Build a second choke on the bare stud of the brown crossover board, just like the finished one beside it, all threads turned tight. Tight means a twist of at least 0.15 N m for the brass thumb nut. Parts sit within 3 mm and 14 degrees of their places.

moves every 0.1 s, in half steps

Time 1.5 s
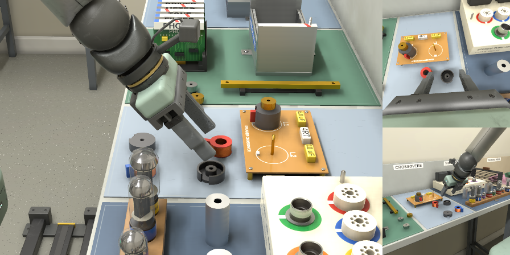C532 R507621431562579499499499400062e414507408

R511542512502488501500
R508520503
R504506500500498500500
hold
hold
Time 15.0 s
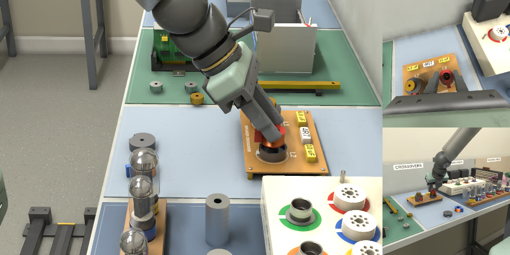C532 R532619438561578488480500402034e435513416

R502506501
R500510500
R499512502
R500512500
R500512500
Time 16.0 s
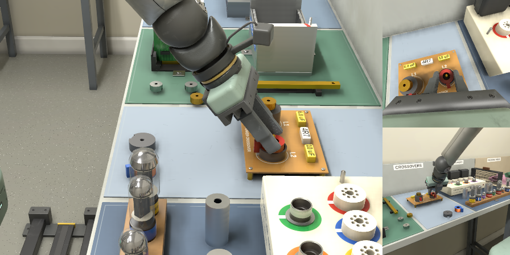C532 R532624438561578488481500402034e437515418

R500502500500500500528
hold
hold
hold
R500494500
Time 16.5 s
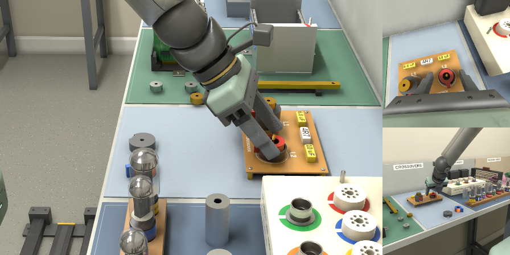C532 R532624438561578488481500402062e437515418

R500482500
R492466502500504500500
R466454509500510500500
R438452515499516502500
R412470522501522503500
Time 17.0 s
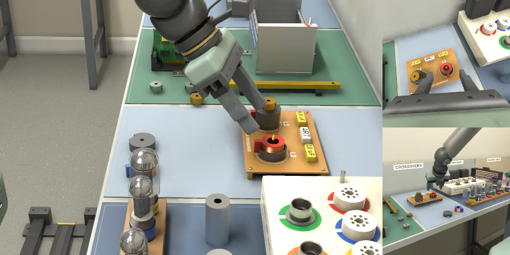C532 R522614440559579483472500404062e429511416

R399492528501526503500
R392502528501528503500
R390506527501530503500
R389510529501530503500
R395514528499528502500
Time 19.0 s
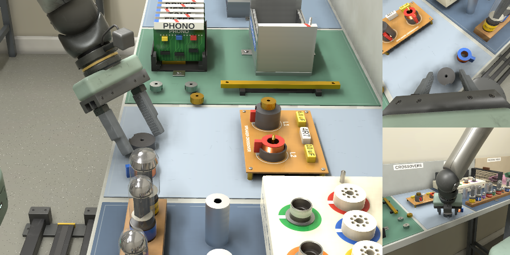C532 R482632449547580463438500422062e425512426

hold
hold
R500500500500500500473
hold
hold
hold
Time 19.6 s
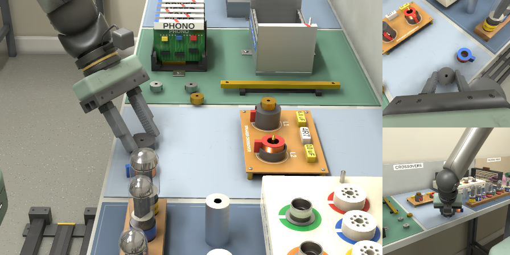C532 R482632449547580463438500422041e425512426

R500492500
R500476500500500500493
R508452498500496500504
R521424497500488500500
R547420490500480500500
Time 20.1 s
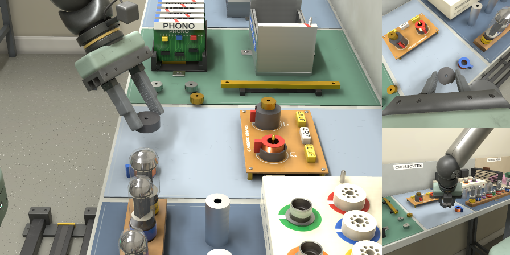C532 R485619448549580466443500418041e418509419

R577438483500476500500
R601464479500472500500
R610484476500470500500
R613496475501470498500
R615502476501470498500
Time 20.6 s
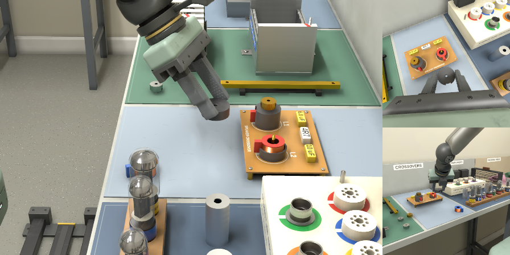C532 R513612442556581480466500406041e420508414

R605504477499474497500
R591510480498480499500
R566514485500486500500
R538520493501492498500
R515518498501496498500
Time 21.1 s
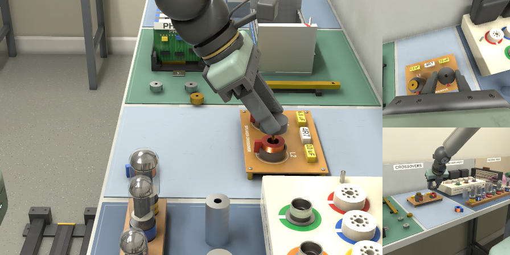C532 R532616437559580488480500402041e433512414

hold
hold
hold
hold
R499502502500498500500
R499506502500496500500
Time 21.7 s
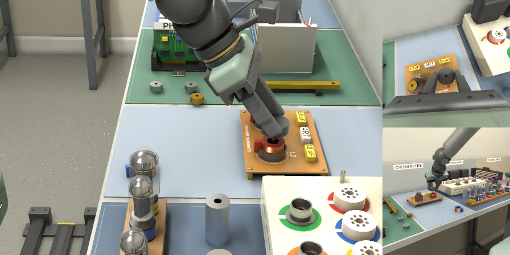C532 R532617438559580489481500402041e434513415

R500510500
R500512500
R497512501
R498510499
R500512500
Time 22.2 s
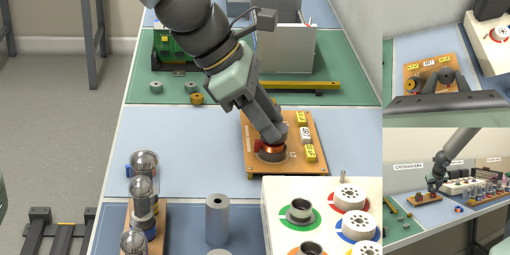C532 R532619438559580489482500402041e435513415

R500512500
R500510500
R500510500
R500512500
R500512500
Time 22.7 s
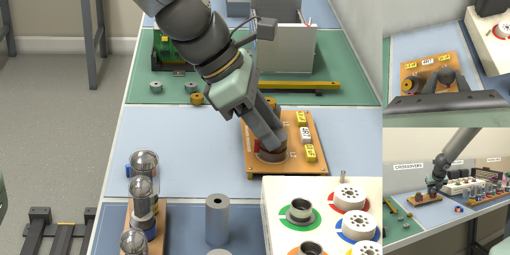C532 R532623438559580489482500402041e437514417

R500510500
hold
hold
R500500500
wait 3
R500500500500500500511
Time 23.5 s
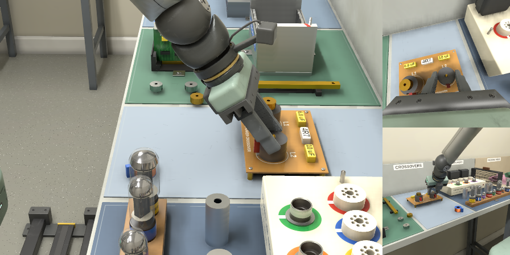C532 R532624438559580489482500402041e437514417

hold
hold
hold
R500498500
R500488500
R498474503501502503500
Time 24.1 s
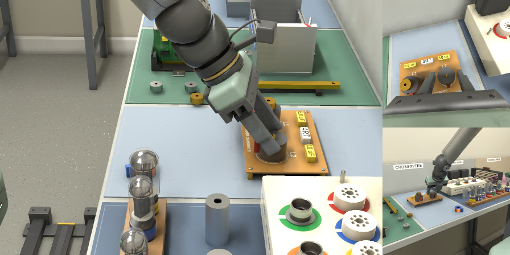C532 R532623438559580489482500402052e437514417

R487460520502512508500
R473454542504522517500
R457468572507530526500
R445490590512538534500
R438504601517544537500
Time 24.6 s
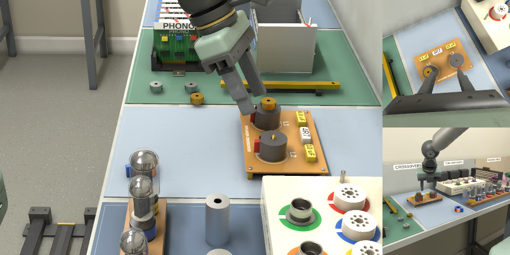C532 R523614452540590483460500408052e436514418

R437510602520546536500
R437514602523546534500
R440516602526544531500
R445522593522538526500
R456532576519530519500
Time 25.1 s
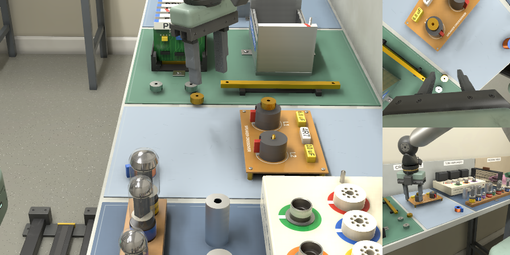C532 R506618480506600494427500432052e445520426

R473536547512520510500
R487532520507510504500
R497520505503504502500
hold
hold
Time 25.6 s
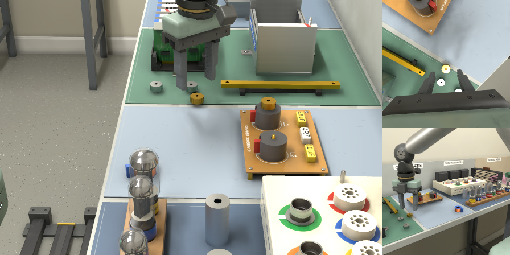C532 R502624486500600500420500440052e448523428

hold
R501512498
R501524498
R503532499
R502532501
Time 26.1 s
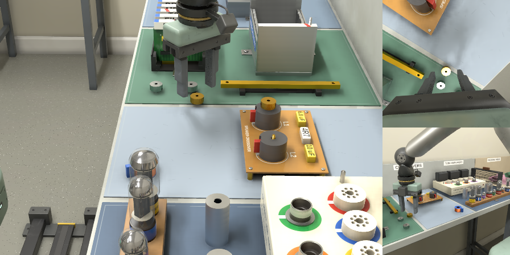C532 R503629486500600500420500440052e450524428

R500528500
R498520499
R500510500
R500504500
R500500500
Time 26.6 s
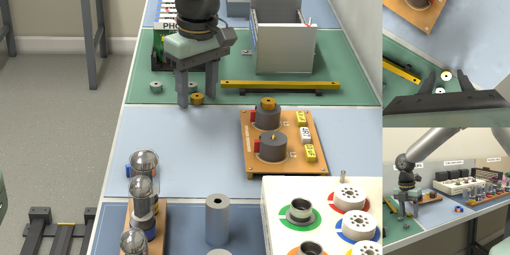C532 R503634486500600500420500440052e452526430

hold
R500500500500498500461
hold
R500500500
hold
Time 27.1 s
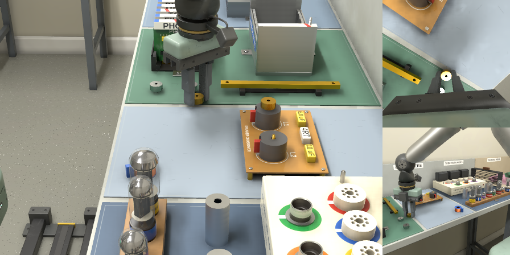C532 R503634486500600500421500439023e452526429

R500496500
R500482500
R501462498500498500500
R510434485500490500500
R519416467500482500500
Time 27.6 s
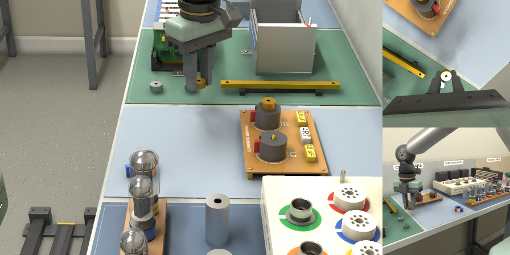C532 R504623484500600500424500435023e449523427

R535426437500474500500
R550454414500468500500
R559480400499466502500
R561494397500466500500
R562502395500466500500
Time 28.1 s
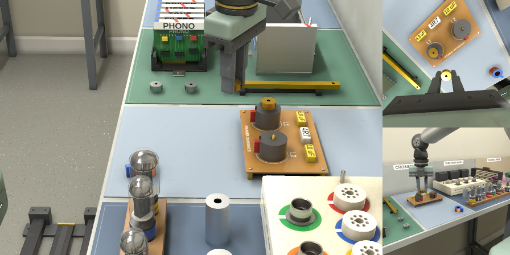C532 R519614459500600500447500415023e449520414

R561502397500468500500
R554506408500472500500
R545510422498478499500
R531516448498488499500
R514520474500494500500
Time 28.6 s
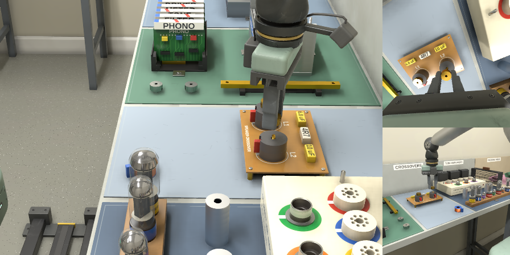C532 R530617438500600500465500406023e454523404

R505514492
hold
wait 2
R500502500
R500504500
R500508500
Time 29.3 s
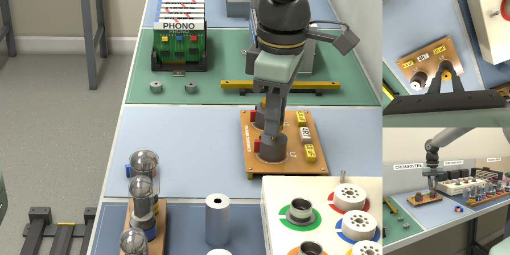C532 R531618438500600500466500406023e455524403

R500510500
R500510500
R499510502
R499510502
R500506500
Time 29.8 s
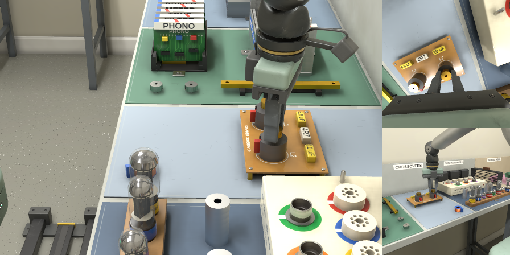C532 R531621438500600500465500406023e456524403

hold
hold
R500504500500524500500
R500504500500550500500
R500504500500578500500
R500504500500600500500
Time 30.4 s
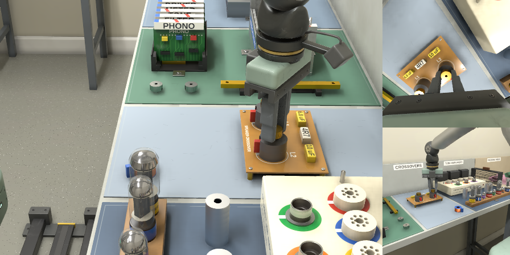C532 R531621438500600500435500424023e455524406

R500504500500610500500
R500504500500612500500e491496532
R501502498500612500500
R499502497500612500500
R499502497500612500500
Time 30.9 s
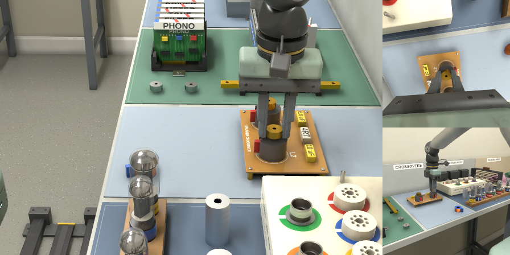C532 R531621438500600500401500517023e453523413

R498502499499612502500
R498502499499612502500
R498502499500612500500
R497502498500612500500
R497502498502612501500
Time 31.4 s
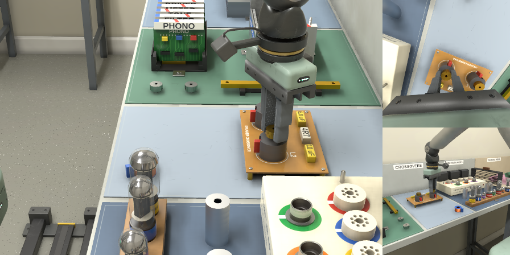C532 R531621438501600500466500594023e451523420

R496502500501610503500
R496502500499612502500
R496502500499612502500
R497502501500612500500
R497500501502612501500e493506533
